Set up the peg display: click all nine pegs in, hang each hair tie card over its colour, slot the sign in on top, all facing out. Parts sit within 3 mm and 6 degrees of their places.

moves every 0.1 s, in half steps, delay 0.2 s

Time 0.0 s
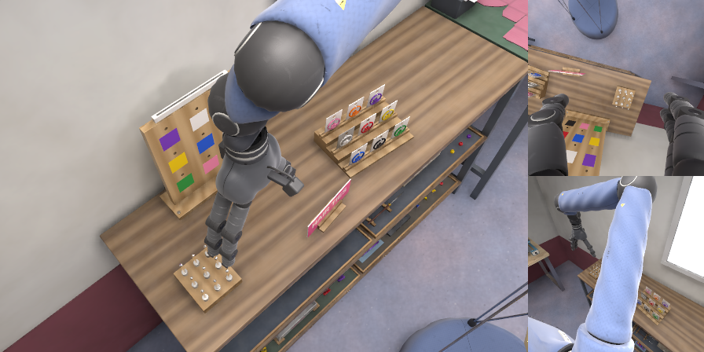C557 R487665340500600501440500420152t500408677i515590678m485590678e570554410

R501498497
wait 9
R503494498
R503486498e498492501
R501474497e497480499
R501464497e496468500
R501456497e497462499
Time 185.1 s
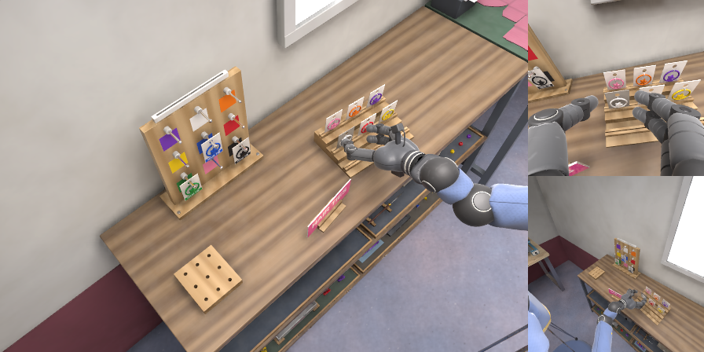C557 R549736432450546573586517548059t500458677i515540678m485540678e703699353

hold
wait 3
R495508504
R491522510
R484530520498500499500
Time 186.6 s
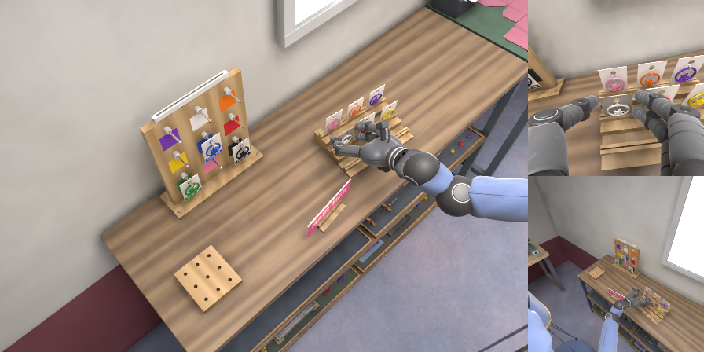C557 R543745441450547573586517548059t500458677i515540678m485540678e696702357

hold
hold
Rt500503500i500497500m500498500
Rt500505500i500495500m500495500
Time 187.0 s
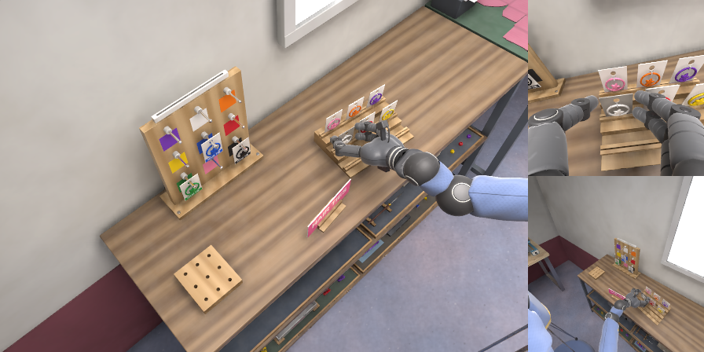C557 R543744441450547573586517548059t500458677i515540678m485540678e697701358

Rt500505500i500495500
Rt500502500i500498500m500498500
Rt500503499i500498499m500499499
Rt500504499i500496499m500498499
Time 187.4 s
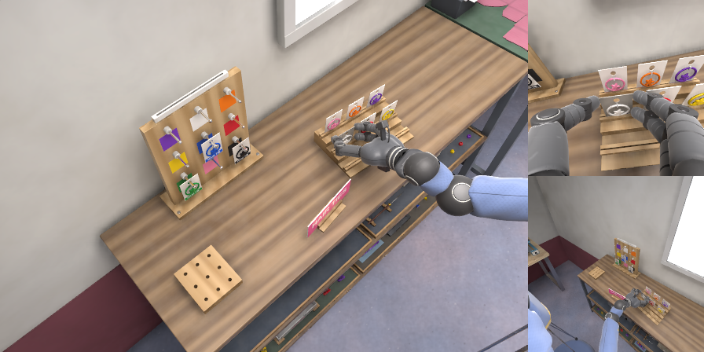C557 R543744441450547573586517548051t500463676i515537678m485536678e697701358

Rm500498500
Rt500503500
hold
R499496497
R499486497
R499472494
R492452483
R479434467e488504499
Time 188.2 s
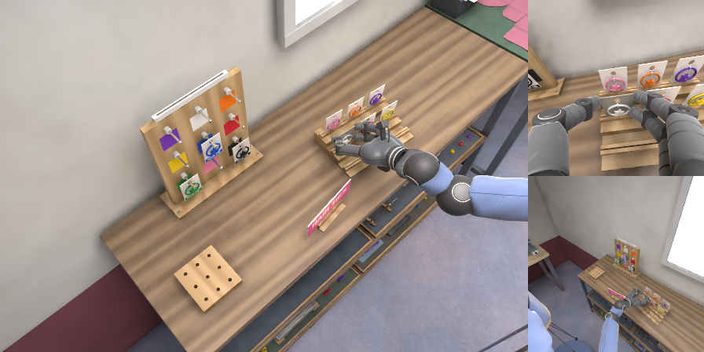C557 R543743441450547573586517548050t500463677i515537678m485534678e697701358

R453422452500498500500
R431420441500496500500
R413422436500494500500e412546477
R406426439502494501500e397548477
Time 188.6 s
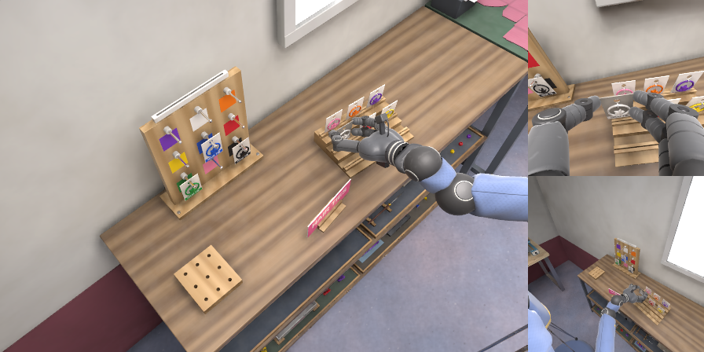C557 R536730434449548572586518549050t500463677i515537678m485534678e689706355

R401432443e383546474
R399434446500496500500e372542472
R395436448500496500500e363536471
R394440450500496500500e360530471
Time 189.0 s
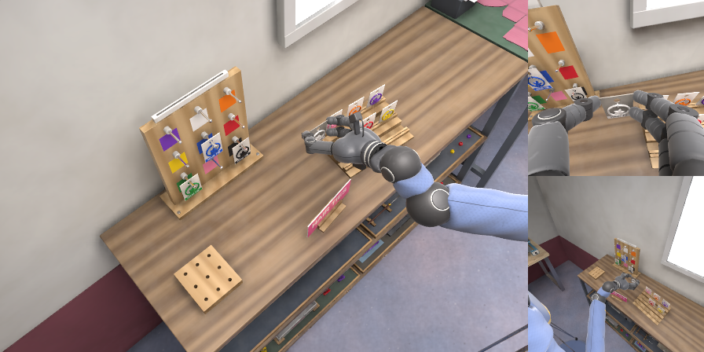C557 R516715421446547570584518552050t500463677i515537678m485534678e664716349

R391444454503496499500e358520472
R388444456502496501500e358512474
R387448460500496500500e362502479
R391450465500496500500e369494484
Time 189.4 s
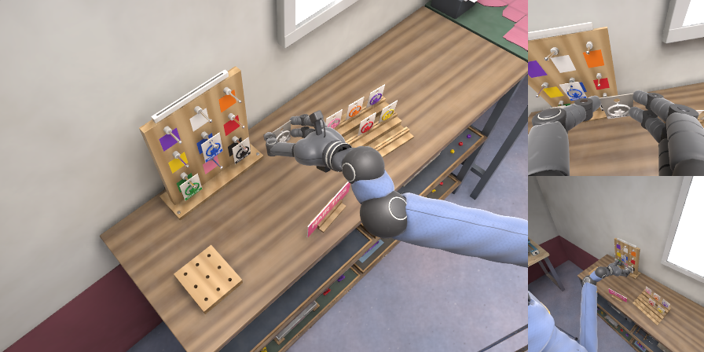C557 R493703412444547568582517555050t500463677i515537678m485534678e634721342

R402460473500496500500e389490490
R420468482e413488497
R443476491500498500500e440490503
R465486495500498500500
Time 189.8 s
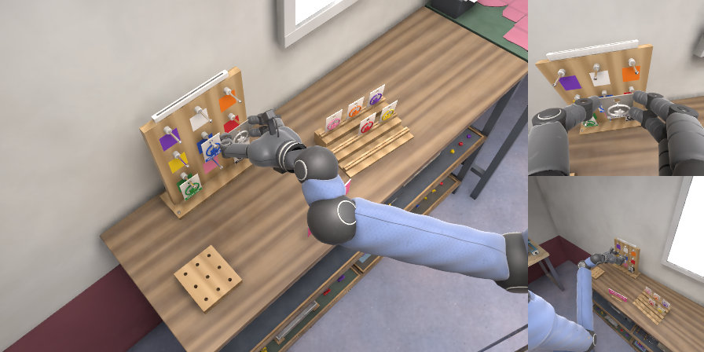C557 R471694406442547567580517557050t500463677i515537678m485534678e609719339

R484496499
hold
hold
R501496496
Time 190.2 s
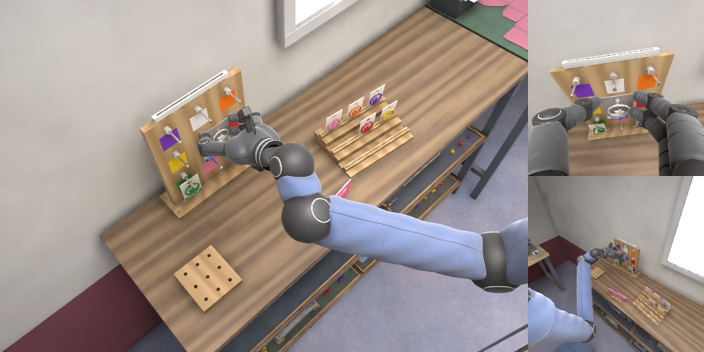C557 R464692405442547566580517558050t500463677i515537678m485534678e604718339

hold
hold
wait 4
R502498497
hold
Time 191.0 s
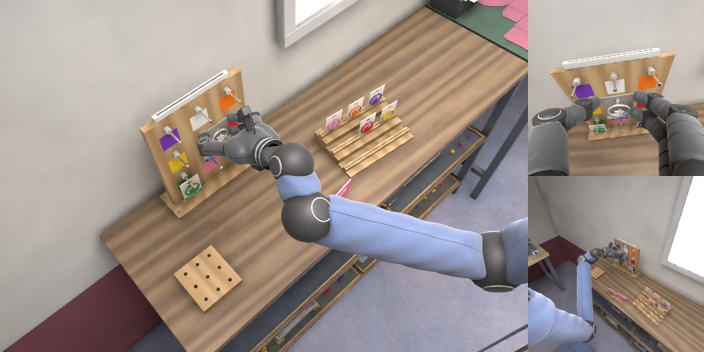C557 R464692405441547566580517558050t500463677i515537678m485534678e604718339

hold
hold
R496496499
R491496503500498500500
R487496508
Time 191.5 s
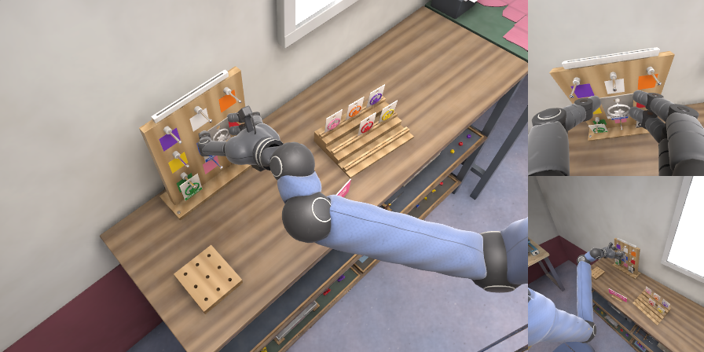C557 R464692405441547566580517558050t500463677i515537678m485534678e604718340

R487498513
R486498514
R486496514
R486496514
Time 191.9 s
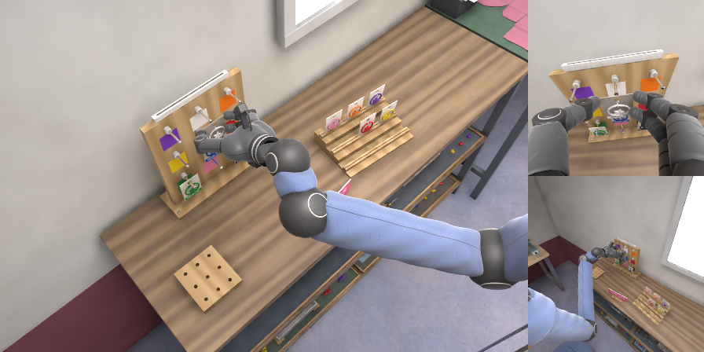C557 R461692408441547566579517559050t500463677i515537678m485534678e603717341

R484496513e490494518
R486498514e492494519
R487498513e493494514
R491500506
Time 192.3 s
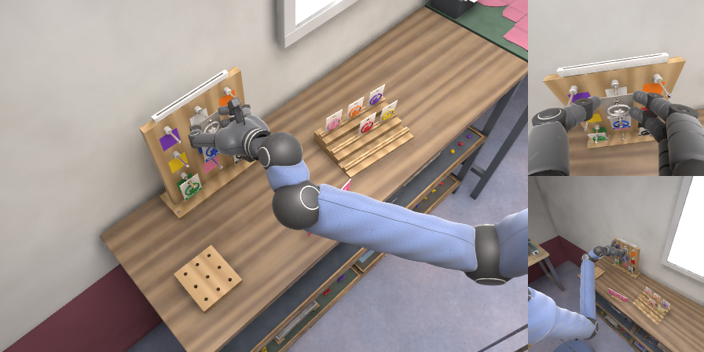C557 R458692412441547566579517558050t500463677i515537678m485534678e601716344

R496498499
R499498497
hold
hold
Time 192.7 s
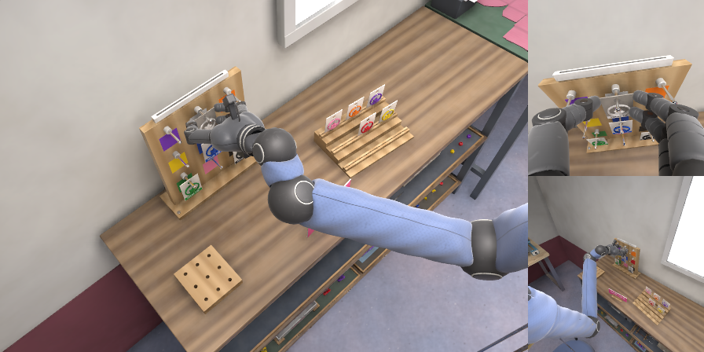C557 R456693413441547566579517559050t500463677i515537678m485534678e600716345

R501496498
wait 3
Rt500501500i500498500
Rt500499500i500499500
Rt500498500i500502500m500502500
Rt500497500i500503500m500503500
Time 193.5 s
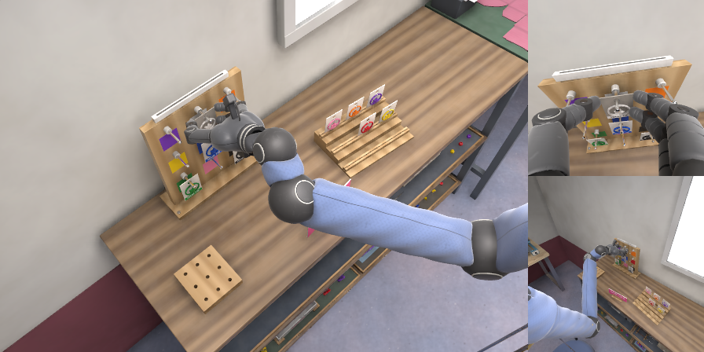C557 R456693414441547566579517559051t500463677i515537678m485534678e600716345

Rt500497500i500504500m500505500
Rt500497500i500502500
Rm500503500
hold
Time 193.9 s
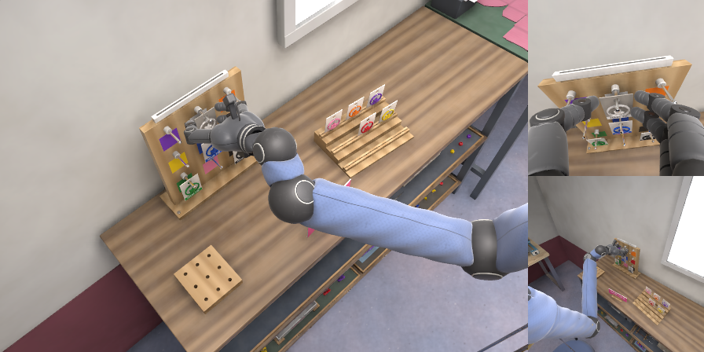C557 R456693414441547566579517559058t500459677i515540678m485538678e600716345

R506496492
R515494481m500501500
R537496467
R563498456500502500500e542514477
R591508465500504500500e567518483
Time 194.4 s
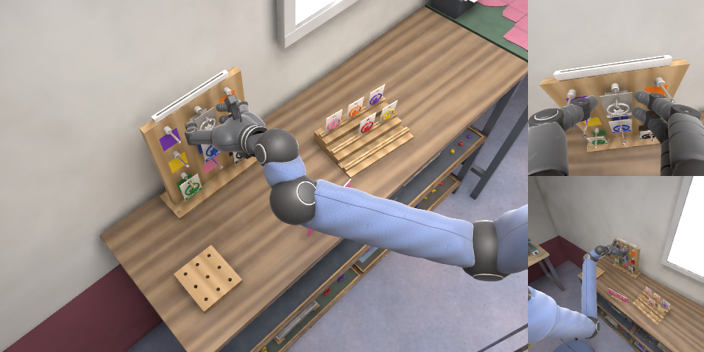C557 R458692412441547566579518559059t500458677i515540678m485539678e603717343

R613524494500506500500e600518495
R622538522500508500500e626514510
R624546538e641504523
R621550543501506498500e650496531
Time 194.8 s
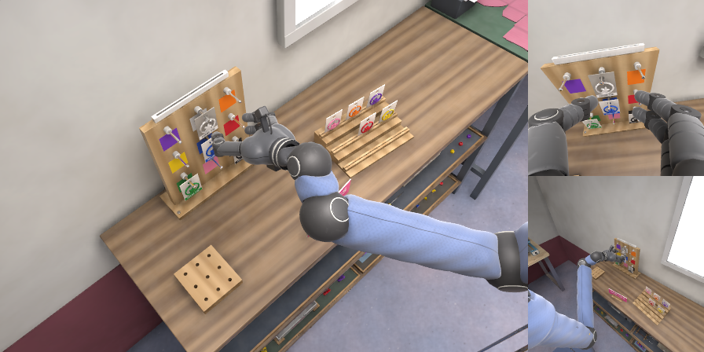C557 R478696408442547567581518557059t500458677i515540678m485540678e623720341

R620550544503506499500e655486535
R617546545502506501500e657476536
R616550542e658466537
R616550542500504500500e659454540
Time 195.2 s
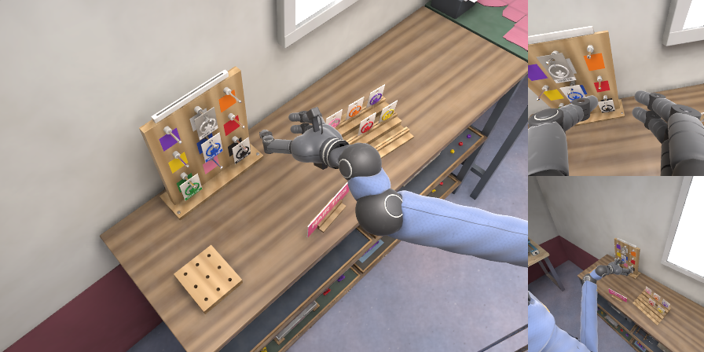C557 R504707417446547570583517553059t500458677i515540678m485540678e655718347

R617550545e655442542
R617550545500504500500e651432541
R616552542e643426538
R615550541500502500500e632422533
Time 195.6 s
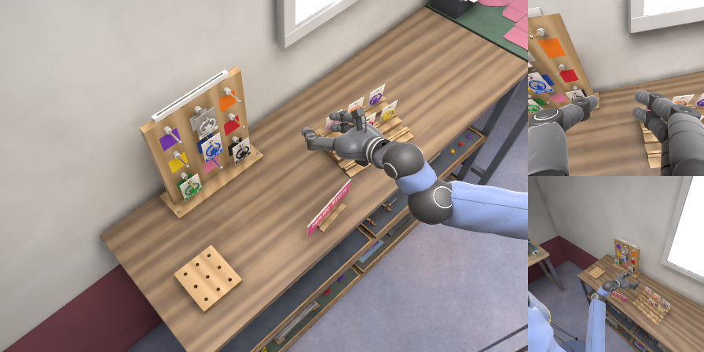C557 R529718427448547571584518551059t500458677i515540678m485540678e686707355

R614550543500502500500e621418531
R601546539502502501500e599424528
R586542534501502498500e576436523
R560532526501502498500e549454516
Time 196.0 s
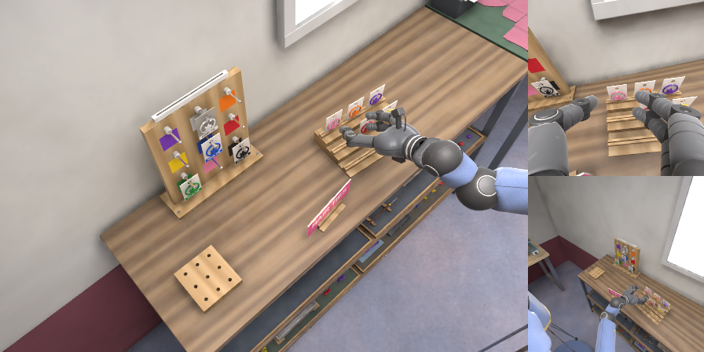C557 R553729437449547572585518549059t500458677i515540678m485540678e711691361

R535522519
R518514510
hold
hold
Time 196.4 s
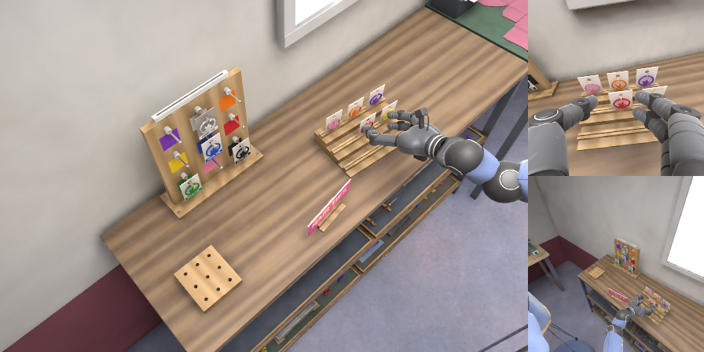C557 R564736443450546573586517548059t500458677i515540678m485540678e718685363

hold
hold
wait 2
R496510507
R490522515
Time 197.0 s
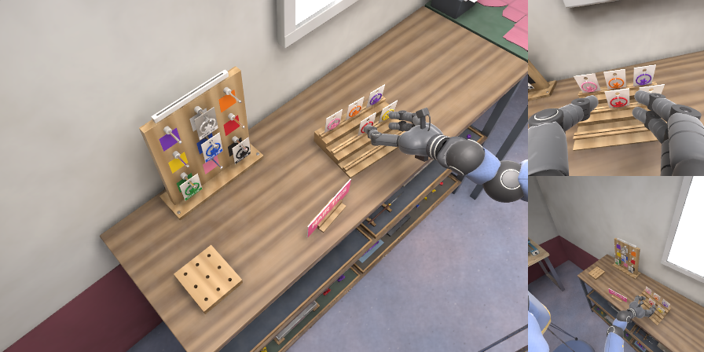C557 R565736443450547573586517548059t500458677i515540678m485540678e718685363

R483530525500502500500
R479530532e475512519
R477522530
R483512525
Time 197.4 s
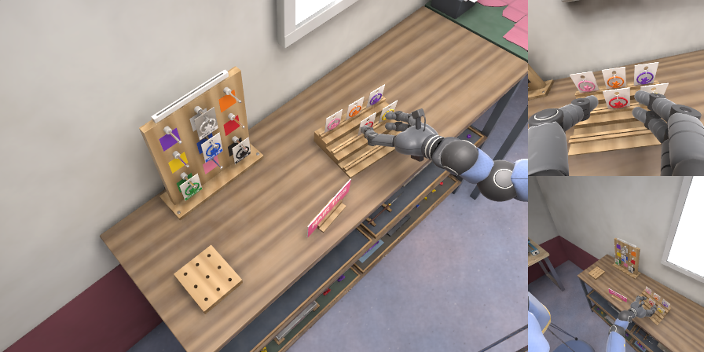C557 R562742447451547573586517547059t500458677i515540678m485540678e714688364

R489502517
R494498508
hold
hold
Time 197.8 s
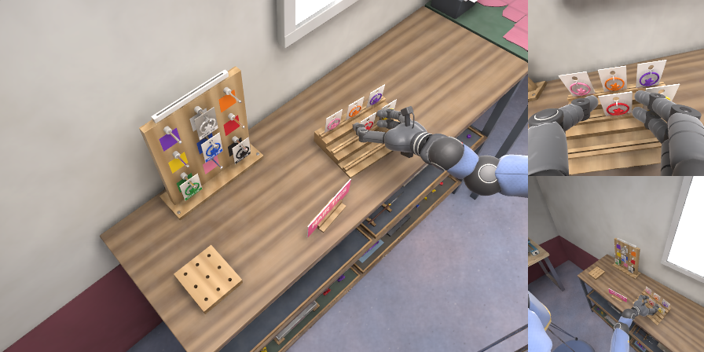C557 R559745453451547573586517547059t500458677i515540678m485540678e710689367

R507492486
R516486472
R524472461
R527460460500500500500e538474494
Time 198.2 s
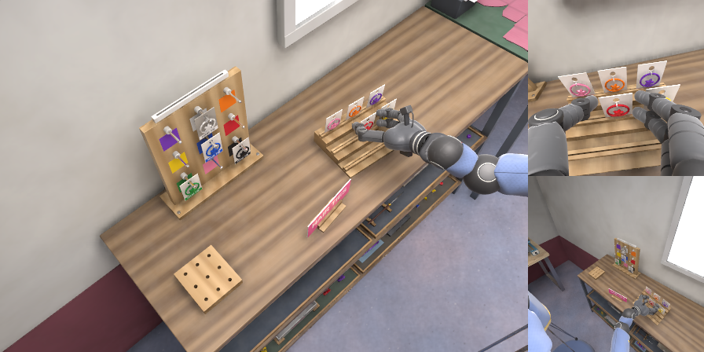C557 R560744451451547573586517547059t500458677i515540678m485540678e712688365

R521458468
R511470481
R504484491
hold
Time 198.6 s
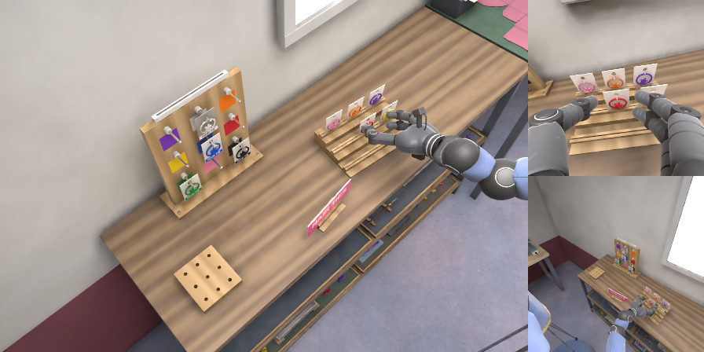C557 R564737444451547573586517547059t500458677i515540678m485540678e718685364

hold
hold
hold
R495510504
